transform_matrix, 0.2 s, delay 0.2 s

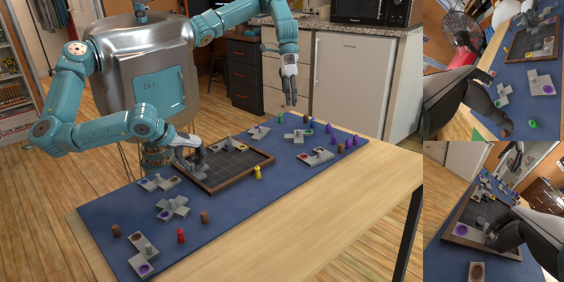R 503 -99 821, -6 6 -100, 29 96 4, 9, tips 14 33 124, 25 58 126, 6 57 125. L 498 307 917, 0 0 -100, -80 60 0, 96, tips 15 12 123, 21 -106 124, 4 -106 125. Base. Camera 1234 -482 1341, -74 47 -48, 58 81 -11
right matrix: -0.954 0.294 -0.055 0.503 0.291 0.955 0.058 -0.099 0.070 0.040 -0.997 0.821; gripper: 0.009; thumb: 0.014 0.033 0.124; index: 0.025 0.058 0.126; middle: 0.006 0.057 0.125
left matrix: -0.604 -0.797 0.003 0.498 -0.797 0.604 0.001 0.307 -0.003 -0.002 -1.000 0.917; gripper: 0.096; thumb: 0.015 0.012 0.123; index: 0.021 -0.106 0.124; middle: 0.004 -0.106 0.125
base: 0.000 0.000 0.000

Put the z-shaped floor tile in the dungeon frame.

right matrix: -0.954 0.294 -0.054 0.503 0.291 0.955 0.059 -0.099 0.069 0.041 -0.997 0.822; gripper: 0.021; thumb: 0.015 0.028 0.124; index: 0.024 0.065 0.125; middle: 0.006 0.065 0.125
